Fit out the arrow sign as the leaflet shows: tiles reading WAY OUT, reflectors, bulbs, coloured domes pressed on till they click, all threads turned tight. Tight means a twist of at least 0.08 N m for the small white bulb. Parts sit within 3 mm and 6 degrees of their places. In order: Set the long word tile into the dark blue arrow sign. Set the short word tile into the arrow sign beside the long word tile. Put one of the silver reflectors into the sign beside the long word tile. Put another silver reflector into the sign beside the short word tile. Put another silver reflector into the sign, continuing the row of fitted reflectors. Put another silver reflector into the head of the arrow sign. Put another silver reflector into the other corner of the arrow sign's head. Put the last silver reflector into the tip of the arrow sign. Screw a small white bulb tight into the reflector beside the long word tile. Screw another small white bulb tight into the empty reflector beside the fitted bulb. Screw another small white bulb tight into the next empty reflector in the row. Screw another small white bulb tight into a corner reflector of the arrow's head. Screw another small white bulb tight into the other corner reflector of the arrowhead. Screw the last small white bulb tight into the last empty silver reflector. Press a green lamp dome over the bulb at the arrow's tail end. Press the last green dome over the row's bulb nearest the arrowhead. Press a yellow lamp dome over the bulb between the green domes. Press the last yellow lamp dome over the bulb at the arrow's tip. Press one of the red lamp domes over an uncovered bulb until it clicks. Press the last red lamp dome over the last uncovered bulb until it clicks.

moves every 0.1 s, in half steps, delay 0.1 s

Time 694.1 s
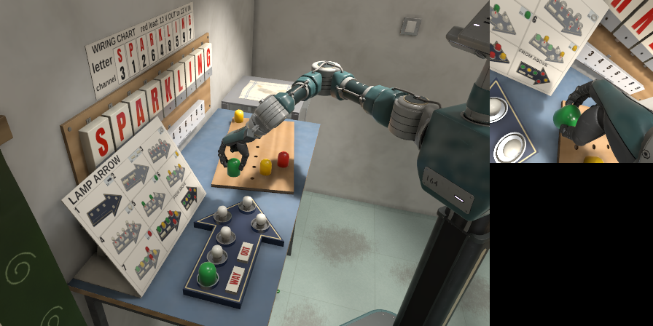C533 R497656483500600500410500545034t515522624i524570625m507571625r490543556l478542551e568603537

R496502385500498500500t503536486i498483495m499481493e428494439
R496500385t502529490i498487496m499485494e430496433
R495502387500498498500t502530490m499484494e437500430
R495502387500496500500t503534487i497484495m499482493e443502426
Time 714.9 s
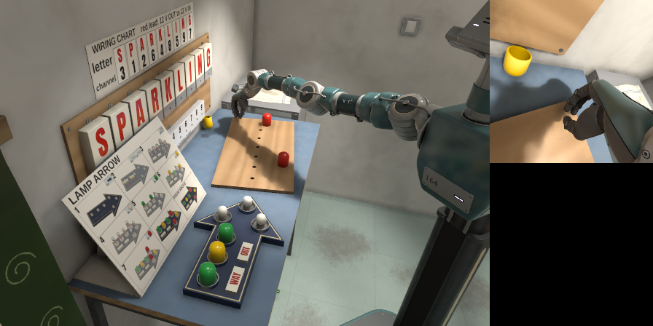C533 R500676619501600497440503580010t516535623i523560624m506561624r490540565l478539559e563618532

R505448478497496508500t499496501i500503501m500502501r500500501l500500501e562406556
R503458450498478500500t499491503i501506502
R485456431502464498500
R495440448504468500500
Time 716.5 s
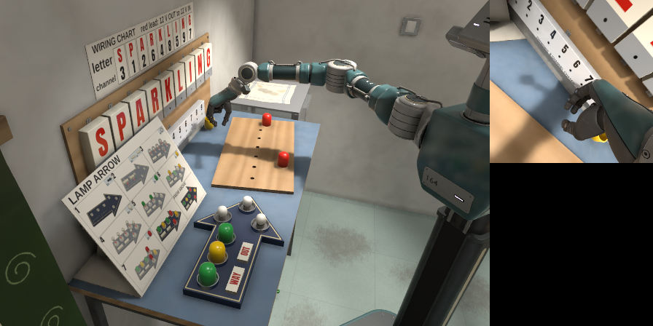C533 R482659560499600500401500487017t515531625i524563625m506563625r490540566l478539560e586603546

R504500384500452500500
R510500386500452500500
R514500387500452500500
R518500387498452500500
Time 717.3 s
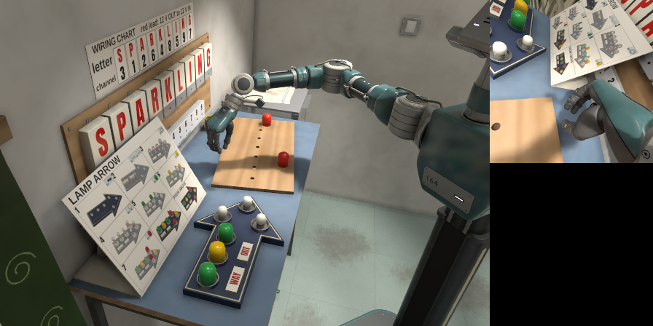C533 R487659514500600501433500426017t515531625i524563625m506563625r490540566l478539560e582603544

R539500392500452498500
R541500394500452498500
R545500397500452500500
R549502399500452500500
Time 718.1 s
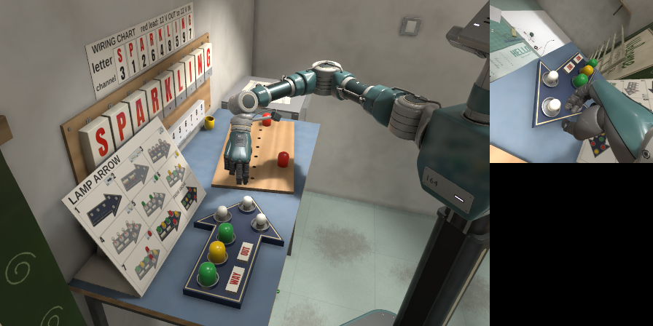C533 R506660472499600501498501400017t515531625i524563625m506563625r490540566l478539560e571603539

R518518463500466498500
R507510482500484498500
hold
hold
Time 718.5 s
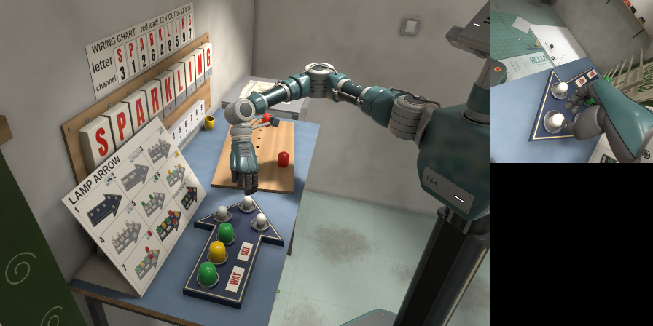C533 R509662466500600501518501402017t515531625i524563625m506563625r490540566l478539560e565604535

B500499499
B499495490
B497488475
B495481458
B493474444
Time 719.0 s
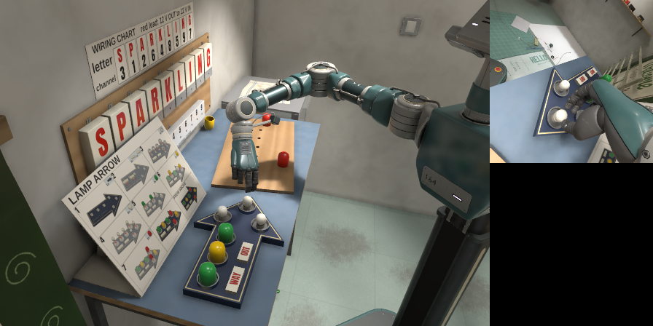C533 R509662472500600501515501401017t515531625i524563625m506563625r490540566l478539560e567604539

B491469435
B490466430
B490466430
B491468433
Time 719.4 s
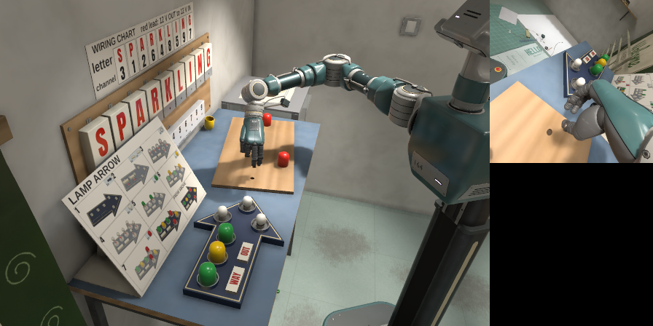C533 R517662509500600500497500400017t515531625i524563625m506563625r490540566l478539560e586604564

B492472441
B494478453
B496485469
B499493485
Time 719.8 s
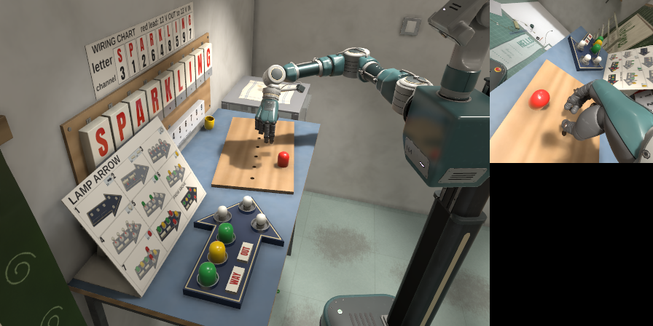C533 R530662544500600500479500402017t515531625i524563625m506563625r490540566l478539560e608604585

hold
R498502496500500500500
hold
hold
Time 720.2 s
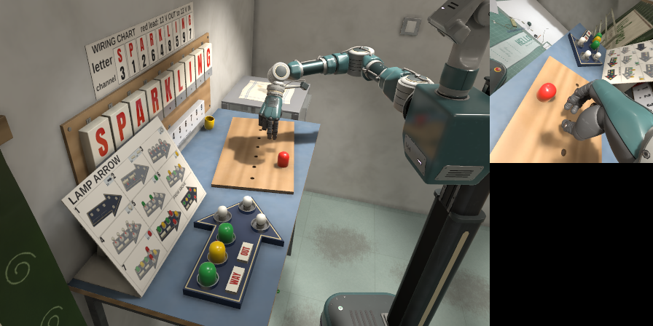C533 R532662548500600500477500403017t515531625i524563625m506563625r490540566l478539560e611604588

hold
hold
hold
R493496508500524498500t500499500i500501500m500501500
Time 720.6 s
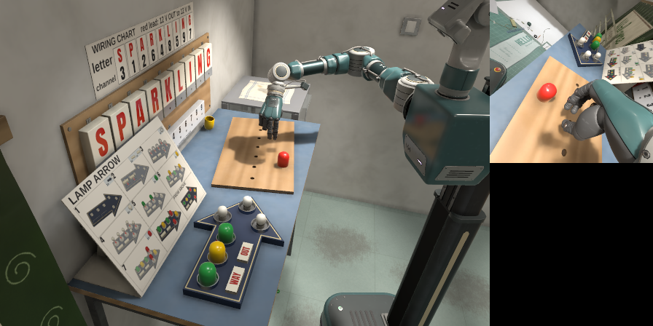C533 R533662548500600500476500403017t515531625i524563625m506563625r490540566l478539560e611604588

R489492517498548496500t500493500i500507500m500507500
R487490521496558496500t500488500i500512500m500512500
R487490521496558496500t500484500i500516500m500516500
R485490521496558496500t500483500i500517500m500517500
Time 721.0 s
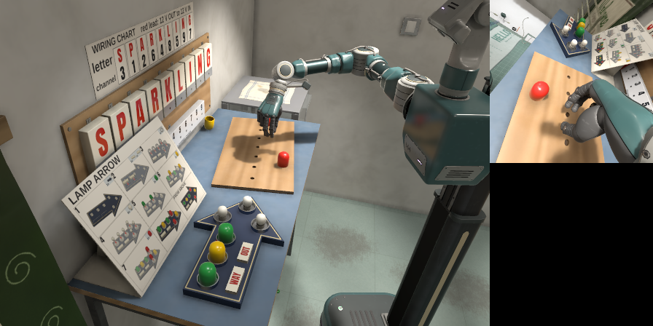C533 R531661551502600499451500413031t515525625i524570625m506570625r490540566l478539560e616603589

R487490521496556496500t500486500i500513500m500513500
R487490521496556496500
R484490523496558496500
R484492523494558498500
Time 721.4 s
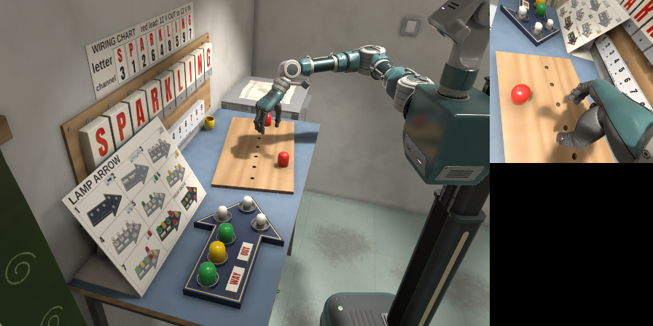C533 R529659556504600495420500440066t515507625i524587626m506588625r490540566l478539560e622603590

R484492523494558498500
R484492523492558497500
R480492525492558497500
R478494529490556499500
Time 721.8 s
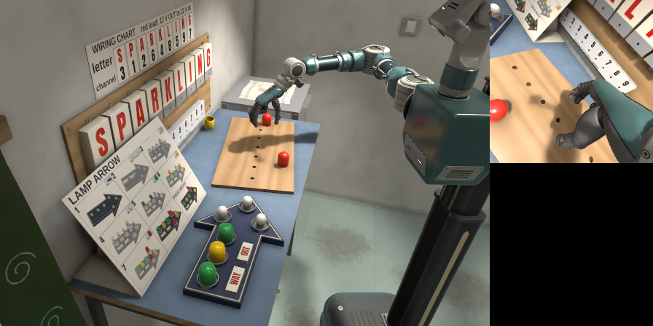C533 R526657562502599489402500479068t515505625i524588625m506588625r490540566l478539560e626602590

R476494530488556499500
R474496534488556501500
R472498536486556503500
R469500538484556505500
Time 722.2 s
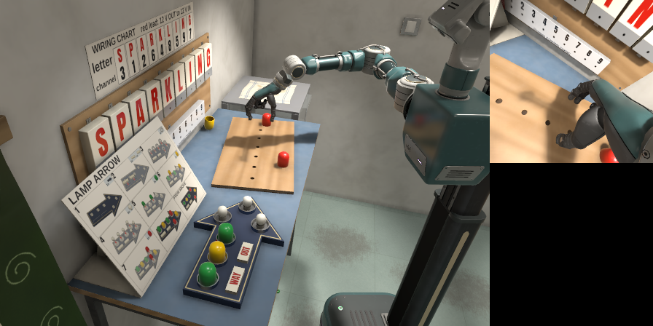C533 R521655569496598482402500520068t515505625i524588625m506588625r490540566l478539560e625602590

R465500540484556507500
R461502544483554511500
R459504547481554513500
R456506551481552515500
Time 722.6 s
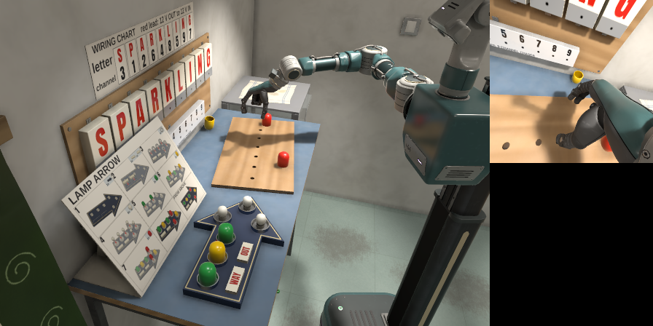C533 R513655578482595474418500557068t515505625i524588625m506588625r490540566l478539560e622603590

R453508551483552519500
R453510549485552521500
R451514547484552523500
R449516543486552525500
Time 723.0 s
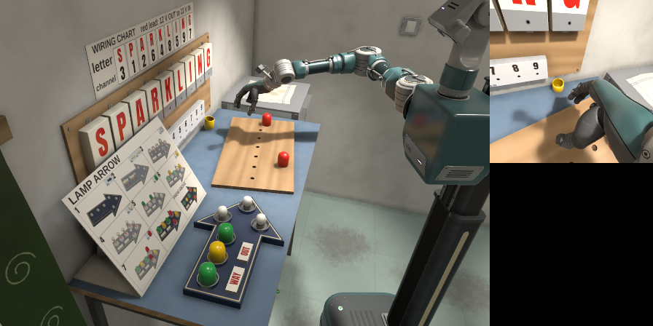C533 R503656589460588473445500583068t515505625i524588625m506588625r490540566l478539560e617604589

R447522539490552525500e453508491
R444532530494552526500e437508486
R438540524496552526500e425518477
R433552512496552526500
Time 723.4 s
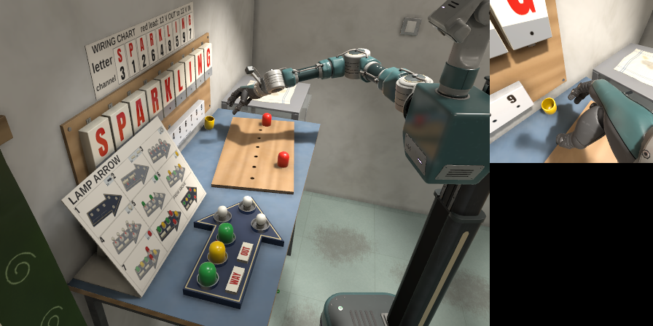C533 R492660599437576487479500598068t515505625i524588625m506588625r490540566l478539560e606606587

R436558504498550524500
R456540497501532516500
R484516497
hold
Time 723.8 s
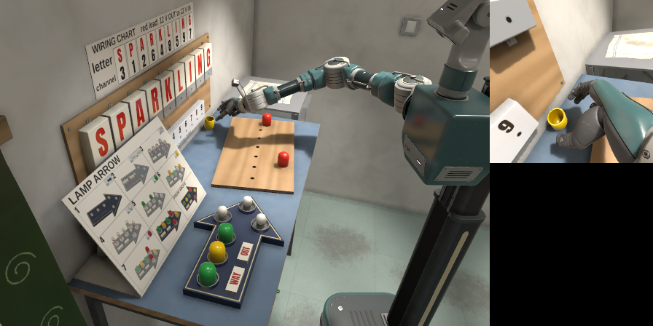C533 R479669601424565508510500599068t515505625i524588625m506588625r490540566l478539560e589613579

hold
hold
hold
R496504496
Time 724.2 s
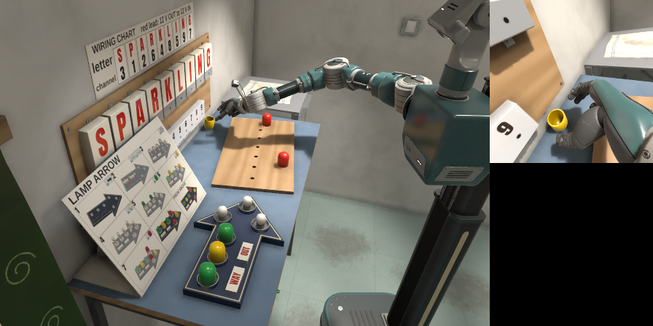C533 R479669602424564509512500599068t515505625i524588625m506588625r490540566l478539560e589613579

R494504496
hold
hold
R498502498
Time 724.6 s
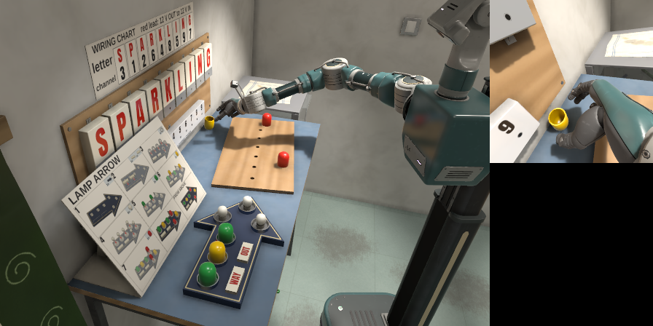C533 R479670601424564509511500599068t515505625i524588625m506588625r490540566l478539560e588613579

hold
R496504498t500501500i500498500m500498500
R486518501500502500500t500504500i500495500m500495500
R472534506
R464542506t500504500
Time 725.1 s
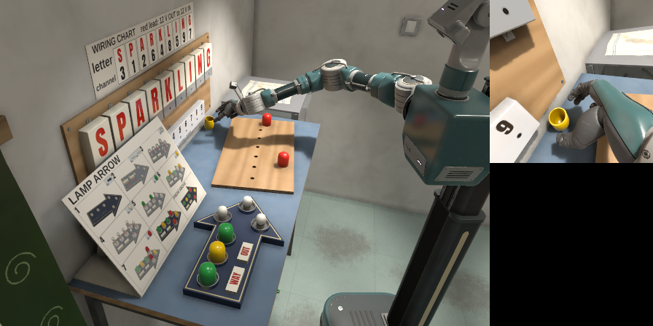C533 R477672602424564509512500599062t515508625i524585625m506585625r490540566l478539560e587614578

R466538504t500507500i500497500m500497500r500500499l501500499
R474528500t500500499i500500499m500500501r499500500l501500500
R480516499t500499500i500501500m500501500r499500500
R488510499m500501500r500500501
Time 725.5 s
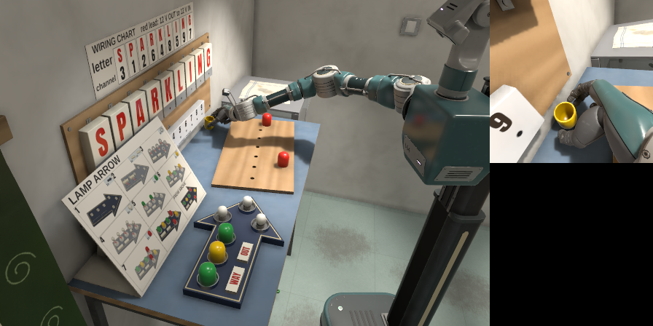C533 R470679604424564509512500599056t515511624i524582625m506583626r490540566l479539560e580619573

R492506497
R496504498
hold
R498502498r500500499
Rt500502500i500498500m500498500
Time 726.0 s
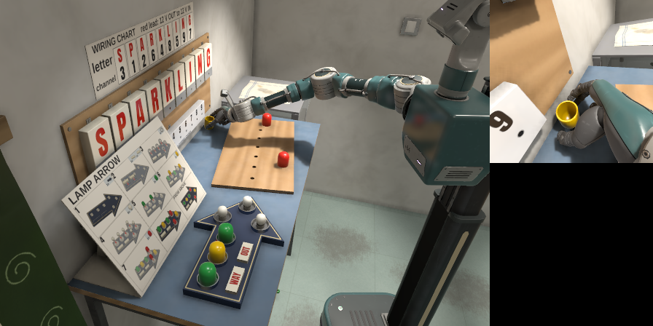C533 R469680604424564509512500599059t515510625i524584625m506583625r490540567l479539560e578620571

Rt500508500i500492500m500492500
Rt500511500i500488500m500488500
Rt500511500i500488500m500488500
Rt500511500i500487500m500488500
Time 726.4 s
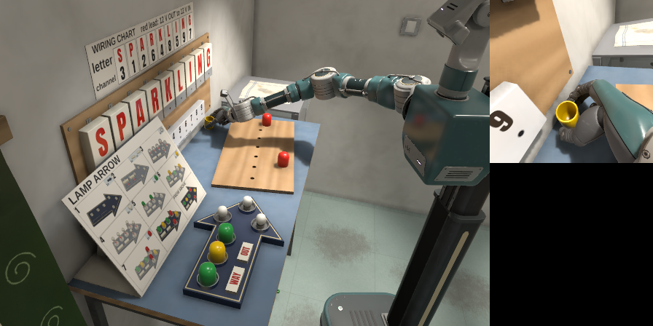C533 R469680604424564509512500599041t515518625i524574626m506574626r490540566l479539560e578620571

Rt500505499i500498500m500497499
Rt502522494i498492498m499491496r500501498l500500498
Rt504538486i497485494m499484492r500500497
Rt504541483i498481493m499480491r500500497l501500497
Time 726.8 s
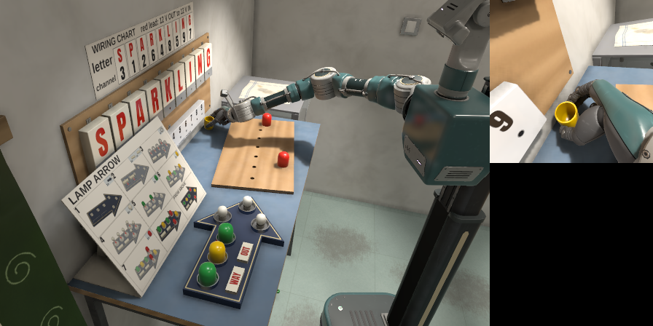C533 R469680604424564509512500599036t515521624i523571626m506572626r490540565l479539559e578620571

Rt504542483i498477493m500477491r500500497
Ri498476493m500476491r500500497l501501497
Rr500500497
Ri497478493r500500497l500500498
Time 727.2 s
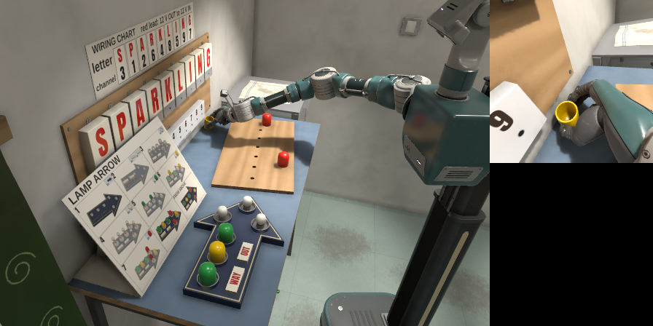C533 R469680604424564509512500599034t515522624i525570625m507572625r490540561l479540555e578620571

Rt504542482r500501497l500500498
hold
Rr500501498l500501498
hold
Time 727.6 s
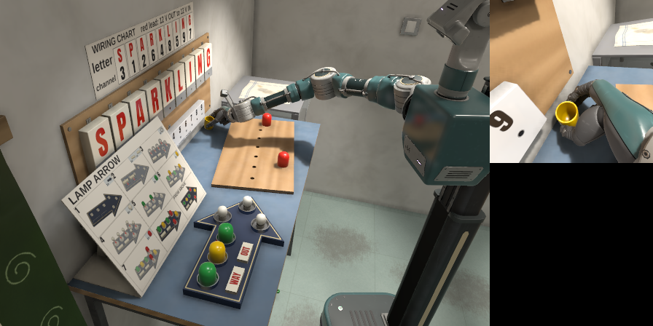C533 R469680604424564509512500599034t514522624i525570625m507572626r490541558l479540553e578620571

R498496498
R500490496t506542482m498476490r499501499l500501499
R506482494
R515478493
R527470492500494494500
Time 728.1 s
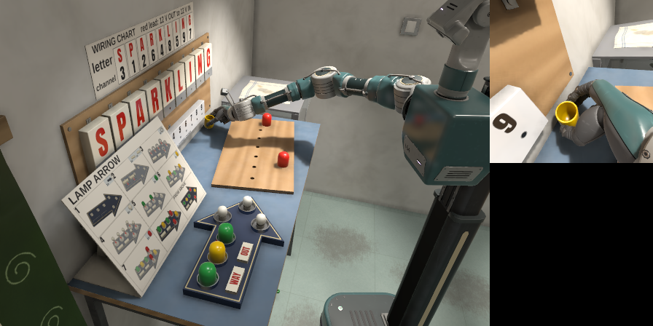C533 R470678603424564509512500599034t515522624i525570625m507572626r490542556l478541551e579619572

R537466488499488488500
R547464487499482484500e552464538
R551470483499480480500
R535482486501484486500
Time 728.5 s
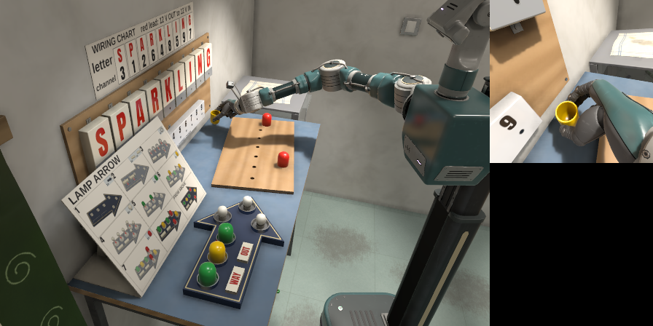C533 R477671601428570504505500600034t516522624i525570625m507572626r490542556l478541551e588613578

R513496493
R498502496500498498500
hold
R498500496500500498500
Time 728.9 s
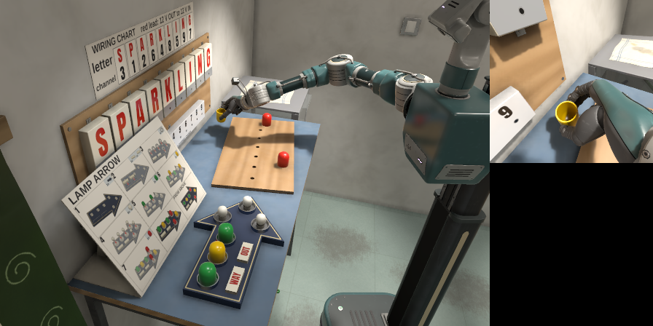C533 R482669600433574499498500600034t516522624i525570625m507572626r490542556l478541551e592610581

R501492482501488492500
R504484464501476484500
R507480454503468480500
R507482450503466478500
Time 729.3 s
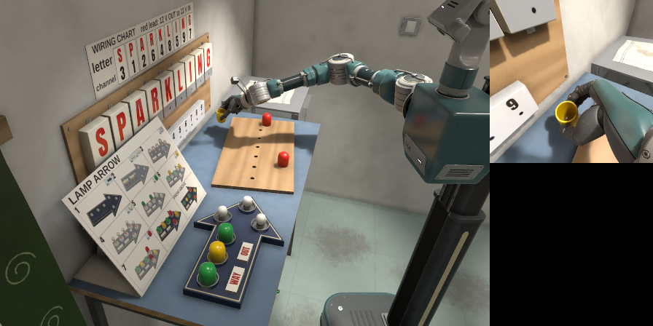C533 R483667596437578494490500599034t516522624i525570625m507572626r490542556l478541551e594609582

R507482448505468478500
R507484450507468478500
R505488450509468479500
R505490450509468479500
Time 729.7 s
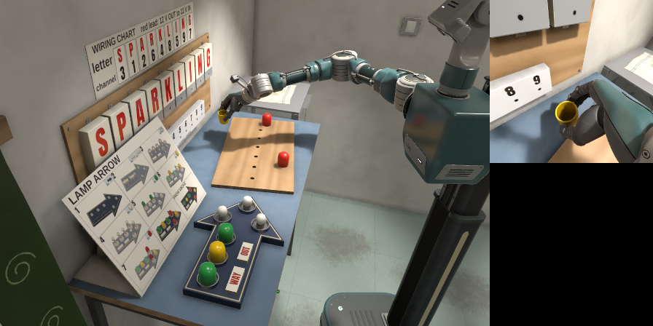C533 R486663586453587484467499594034t516522624i525570625m507572626r490542556l478541551e595606583

R505492450511468479500
R505494450511470479500
R505496450513470479500
R505498450515470479500e484488495
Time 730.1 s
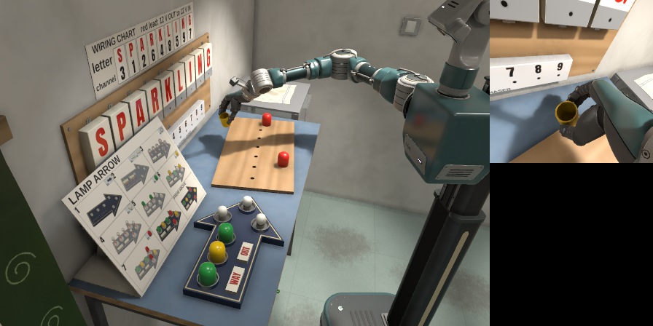C533 R488662576471594482446499584034t516522624i525570625m507572626r490542556l478541551e594605582

R505500450517470479500
R505500450517470481500
R507502450519470481500
R507504450519472483500
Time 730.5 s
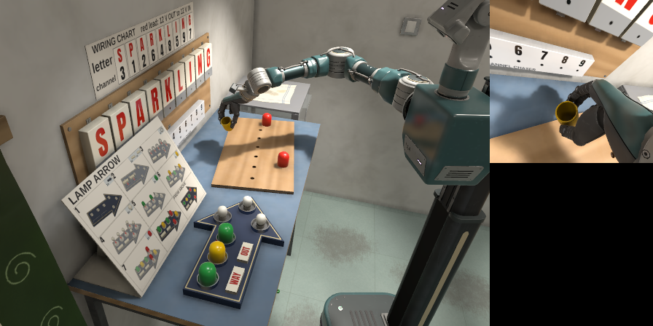C533 R490661566489599489429500570034t516522624i525570625m507572626r490542556l478541551e590603580

R505504450521472483500
R505504450521472485500
R505504448523470485500
R507506450523470487500
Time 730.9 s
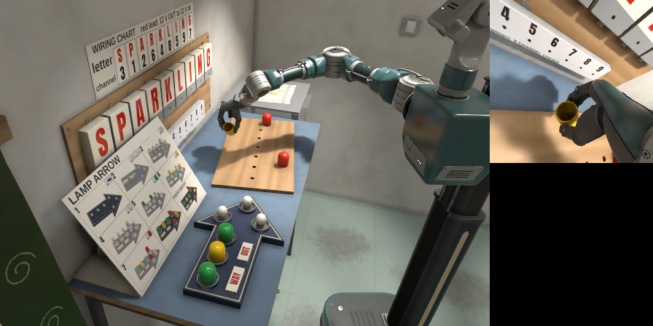C533 R492662556501600503416500554034t516522624i525570625m507572625r490542556l478541551e585602578

R507506448525472488500e481492487
R509508451525472490500e485490489
R507508448525472492500
R509510451525472492500
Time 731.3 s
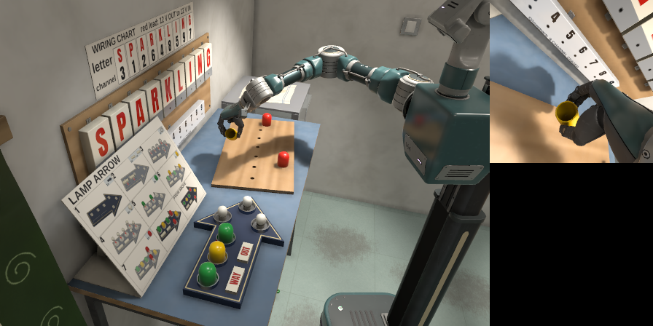C533 R494663547507597521406500534034t516522624i525570625m507572626r490542556l478541551e579600574

R509510451526472494500
R509510449526472496500
R511512451526472496500
R511514451526472496500
